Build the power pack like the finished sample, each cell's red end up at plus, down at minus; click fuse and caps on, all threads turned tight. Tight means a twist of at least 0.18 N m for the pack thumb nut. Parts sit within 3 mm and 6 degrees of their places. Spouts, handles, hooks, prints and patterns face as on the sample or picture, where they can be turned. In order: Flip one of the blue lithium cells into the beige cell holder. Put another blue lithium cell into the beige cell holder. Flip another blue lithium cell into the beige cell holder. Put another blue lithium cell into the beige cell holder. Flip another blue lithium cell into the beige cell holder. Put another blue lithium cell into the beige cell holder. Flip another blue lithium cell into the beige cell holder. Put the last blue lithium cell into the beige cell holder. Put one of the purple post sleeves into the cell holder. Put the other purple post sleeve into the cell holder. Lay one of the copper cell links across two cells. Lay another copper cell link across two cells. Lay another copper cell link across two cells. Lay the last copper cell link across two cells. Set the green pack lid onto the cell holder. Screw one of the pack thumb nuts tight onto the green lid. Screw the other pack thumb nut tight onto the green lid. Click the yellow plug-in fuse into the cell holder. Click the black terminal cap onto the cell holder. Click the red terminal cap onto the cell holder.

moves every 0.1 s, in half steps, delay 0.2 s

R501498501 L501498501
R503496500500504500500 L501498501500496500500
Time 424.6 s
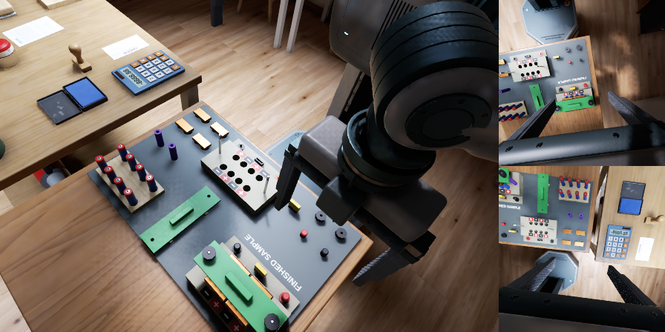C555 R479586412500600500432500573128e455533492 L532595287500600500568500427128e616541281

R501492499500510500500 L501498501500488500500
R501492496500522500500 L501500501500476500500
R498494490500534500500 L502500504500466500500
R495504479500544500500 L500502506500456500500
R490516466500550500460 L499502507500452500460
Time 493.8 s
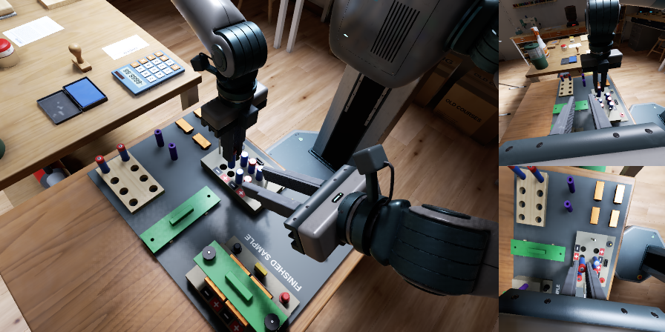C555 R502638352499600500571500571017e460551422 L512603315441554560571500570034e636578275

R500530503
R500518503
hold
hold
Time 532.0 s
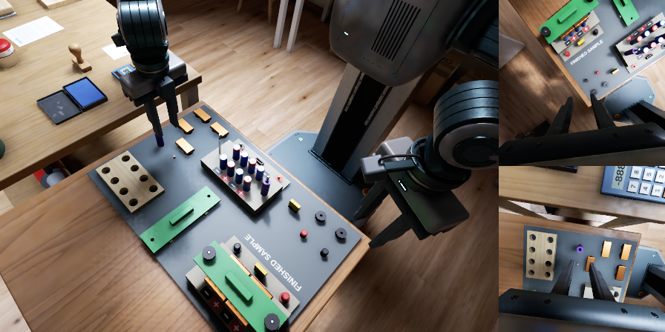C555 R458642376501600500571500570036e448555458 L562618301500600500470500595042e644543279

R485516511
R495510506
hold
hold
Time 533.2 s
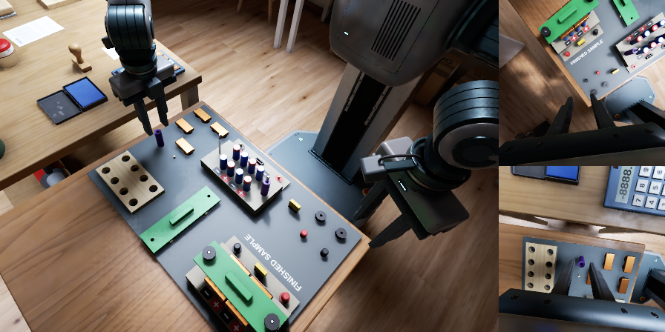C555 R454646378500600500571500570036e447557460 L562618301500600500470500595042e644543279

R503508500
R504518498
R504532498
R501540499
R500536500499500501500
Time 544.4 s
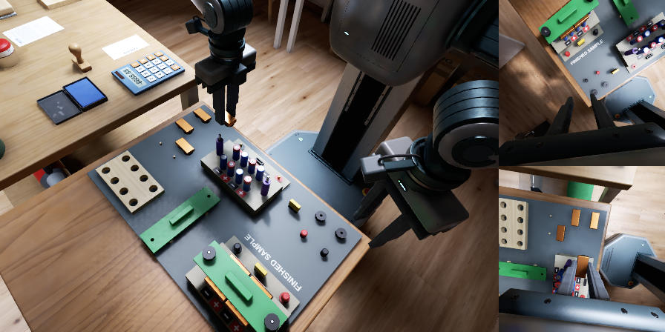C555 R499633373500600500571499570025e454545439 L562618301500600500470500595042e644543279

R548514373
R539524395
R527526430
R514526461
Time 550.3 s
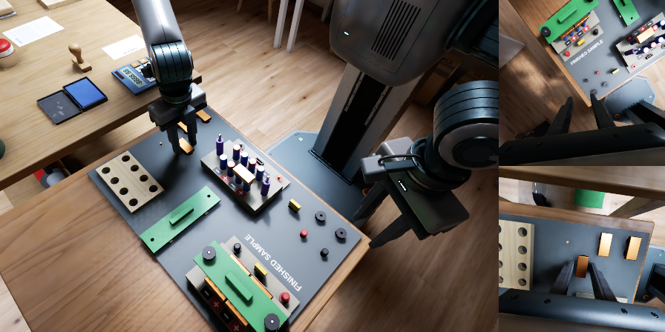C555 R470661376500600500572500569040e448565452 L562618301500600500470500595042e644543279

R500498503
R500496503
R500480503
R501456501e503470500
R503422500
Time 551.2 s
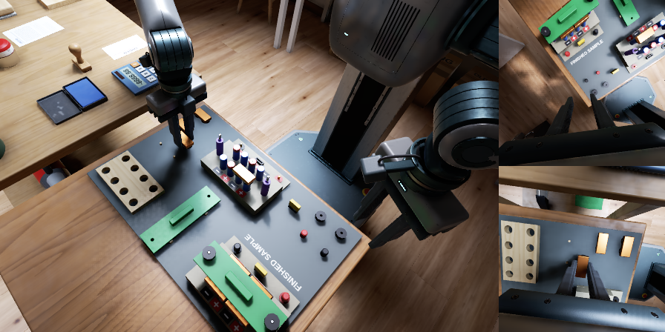C555 R471650375499600499572501569025e448556454 L562618301500600500470500595042e644543279

R590418458e523448434
R608442447e529458412
R622462441e535466397
R629480439e539480389
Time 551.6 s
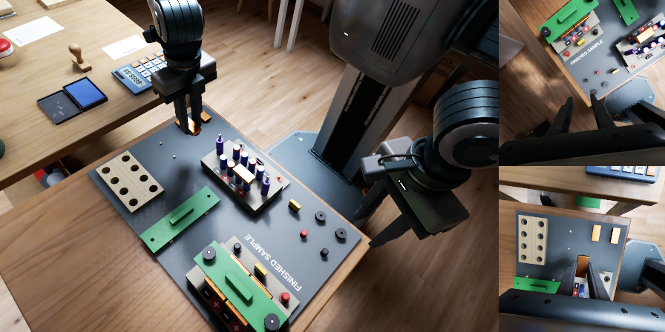C555 R480635371500600500572500570025e451548446 L562618301500600500470500595042e644543279

R630492438e545486386
R629502439499498499500
R624510442
R604522452
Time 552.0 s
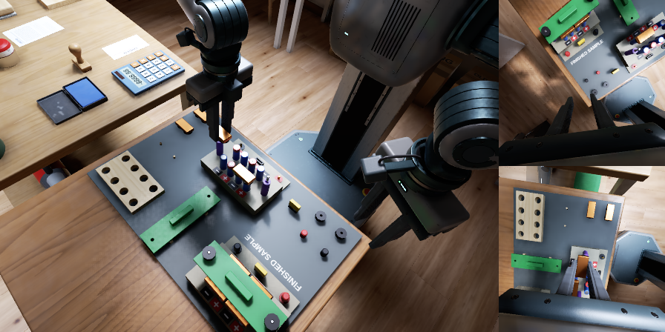C555 R499632361500600500572500570025e458544429 L562618301500600500470500595042e644543279

R581530463
R550532478
R525528490
R510520498
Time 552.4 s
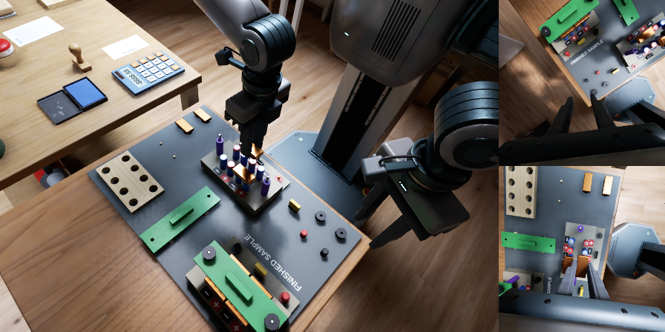C555 R515635353500600500571500570025e464546416 L562618301500600500470500595042e644543279

hold
R501504501
hold
hold
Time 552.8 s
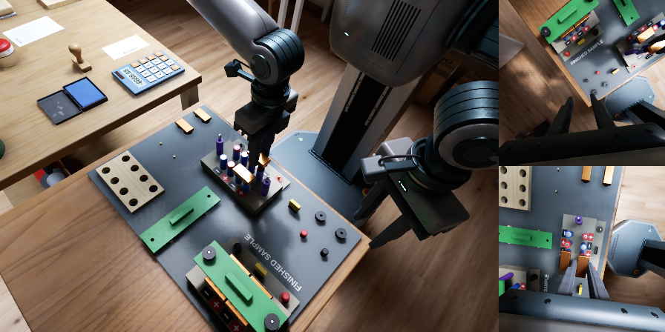C555 R517638352500600500571500570025e464548415 L562618301500600500470500595042e644543279

R500500503
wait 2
R499502501500498500500
R499508501
R499520501
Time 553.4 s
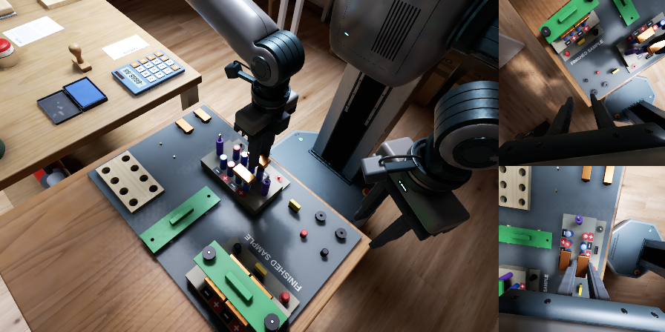C555 R517639352500600500571500570025e464548415 L562618301500600500470500595042e644543279

R499530501
R500532503
R500526503
R500514503499500501500
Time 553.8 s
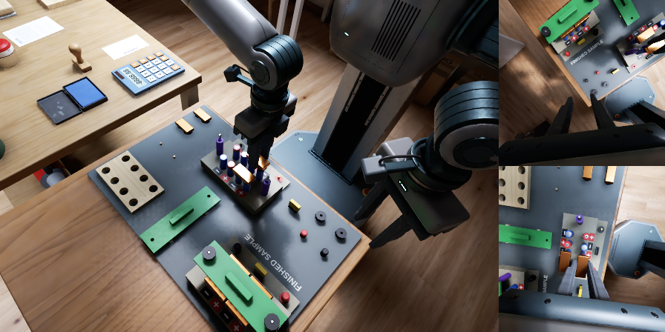C555 R517642352500600500570500571025e464551414 L562618301500600500470500595042e644543279

R500506503499500501510
R500502503500500500508
R500498503500500500500
R500480503
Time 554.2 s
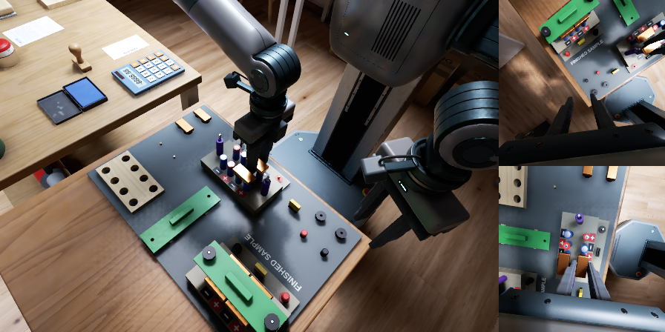C555 R517645352500600500570500571035e464552414 L562618301500600500470500595042e644543279

R496460507e502474507
R484446518e493462526
R465442533500500500507
R439450555
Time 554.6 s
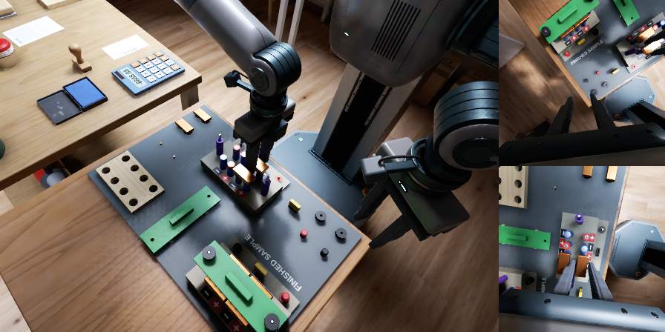C555 R517642352500600500570500571033e464549415 L562618301500600500470500595042e644543279

R417462573
R400476588
R395486594
R392494597e455504632
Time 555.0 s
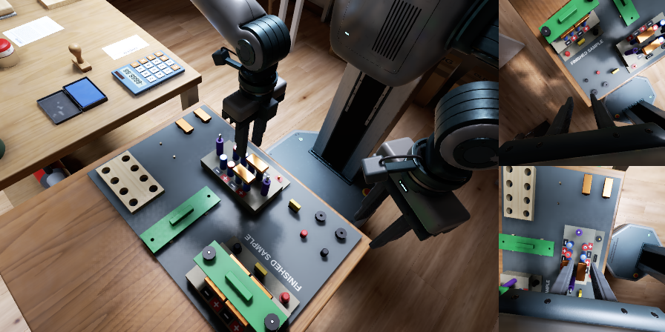C555 R508635360500600500570500571040e458545429 L562618301500600500470500595042e644543279

R391500598
R391508598
R391514595
R394526592e478528621
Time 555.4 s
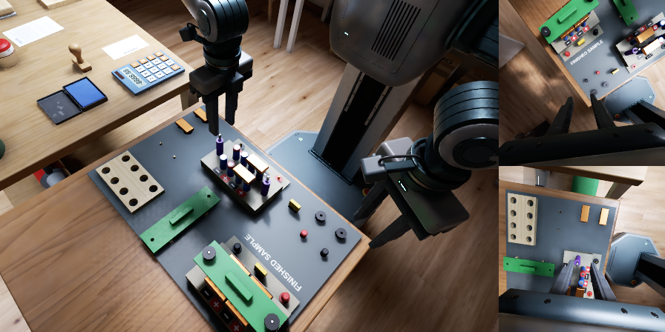C555 R491634374500600500570500571040e451547450 L562618301500600500470500595042e644543279

R400540588e485532608
R418560574
R439576558
R461584537
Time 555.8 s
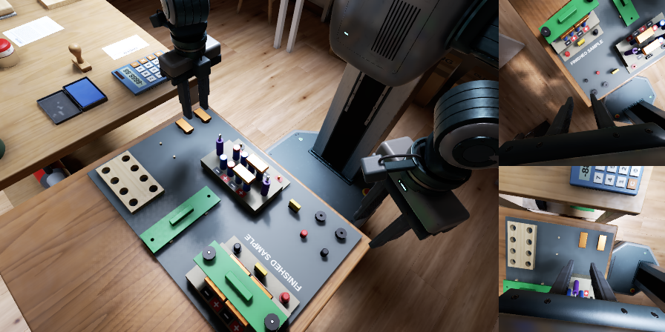C555 R475638388500600500570500571040e448551468 L562618301500600500470500595042e644543279

R478582521
R492566509
R499546504
R501526501
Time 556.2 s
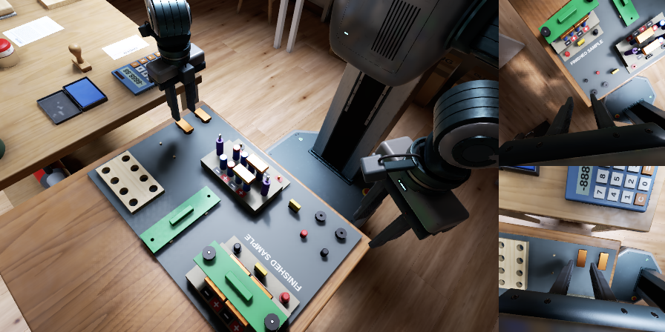C555 R468651394500600500570500571040e447559472 L562618301500600500470500595042e644543279

R501514501
hold
hold
hold
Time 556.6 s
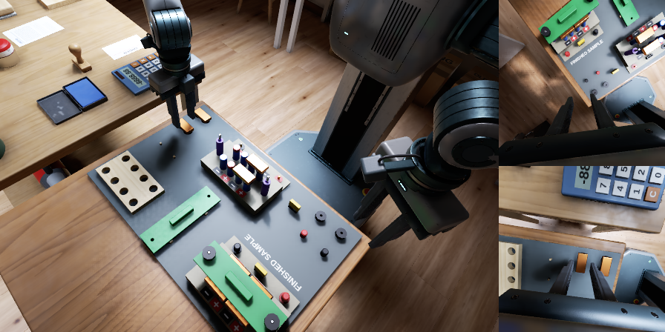C555 R468655394500600500571500571040e446561472 L562618301500600500470500595042e644543279

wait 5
R500506500
R500514500500502500500
R500524500
R500528500
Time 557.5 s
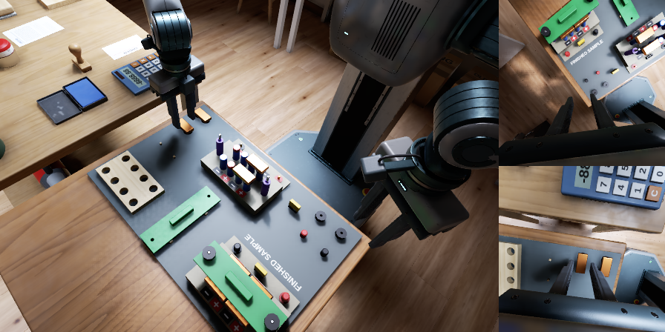C555 R468656394500600500571500571040e446561471 L562618301500600500470500595042e644543279

R500524500
R500518500
hold
R501506501
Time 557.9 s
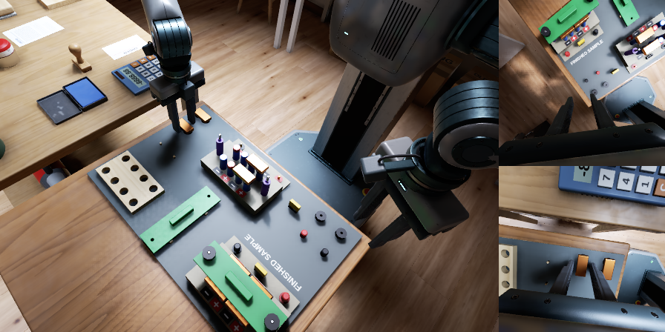C555 R468660394500600500571500570040e446564471 L562618301500600500470500595042e644543279

hold
hold
hold
R501498501499500501460
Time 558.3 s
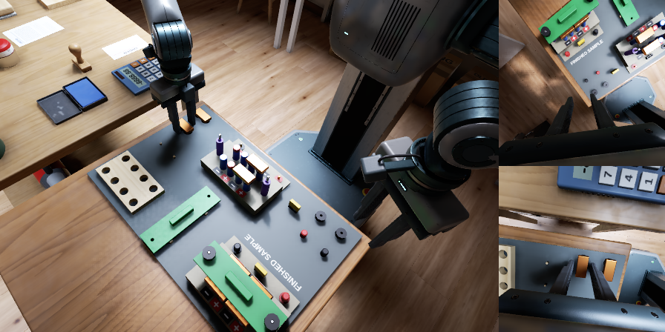C555 R468661394500600500571500570040e446564471 L562618301500600500470500595042e644543279

Re501494493
hold
R501498501500500500500
R501488501
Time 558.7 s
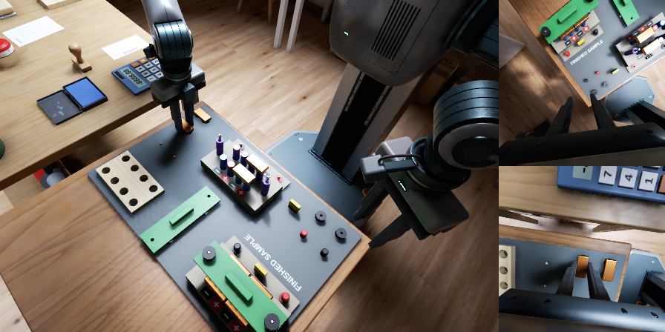C555 R468661394499600500571501570025e446564470 L562618301500600500470500595042e644543279

R501470501
R501440499
R506412497
R515394487
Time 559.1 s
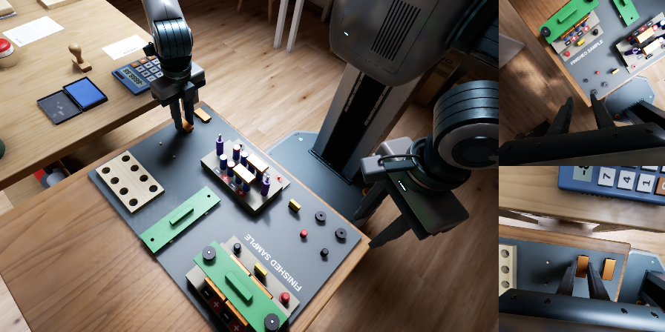C555 R468658394500600500571500570025e446562471 L562618301500600500470500595042e644543279

R526388472e509438476
R543398450
R559414427
R574434411
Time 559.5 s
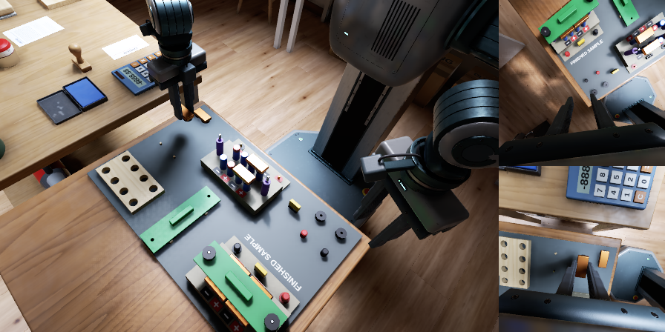C555 R471642390500600500571501570025e447553469 L562618301500600500470500595042e644543279

R582452399
R586466394e527472370
R589476391e534478366
R588486396e538484370
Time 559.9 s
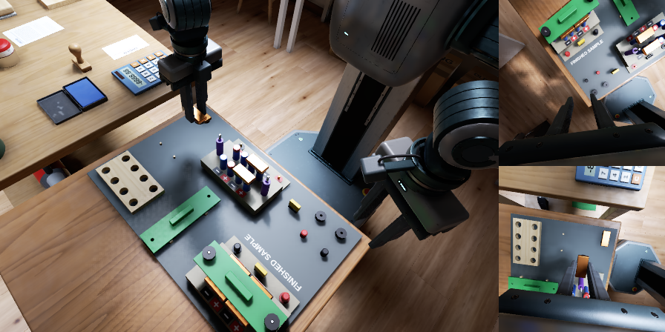C555 R482633375500600500571500570025e450547452 L562618301500600500470500595042e644543279

R585496399
R571510413
R555526434
R535534459
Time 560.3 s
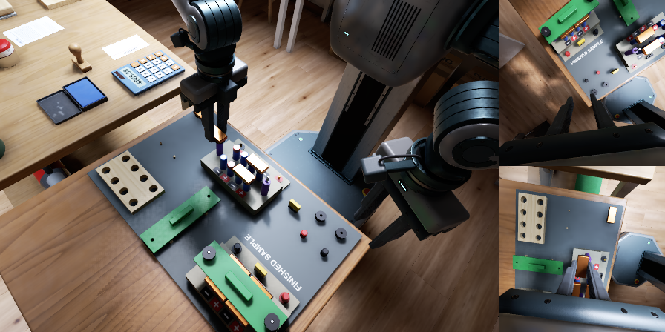C555 R495632359499600501571500570025e456545432 L562618301500600500470500595042e644543279

R519532479
R508524494
R503514500
R501506501
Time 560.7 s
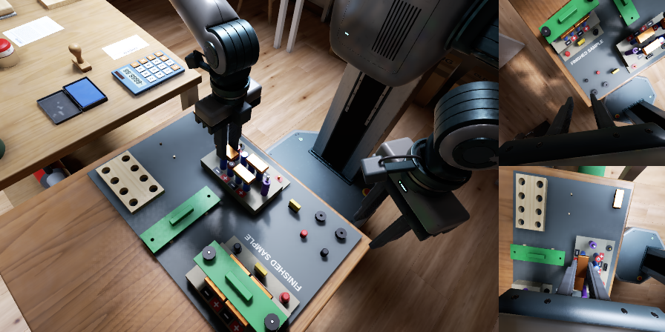C555 R499637354500600500571500570025e458548425 L562618301500600500470500595042e644543279

hold
hold
R500500503
hold
hold
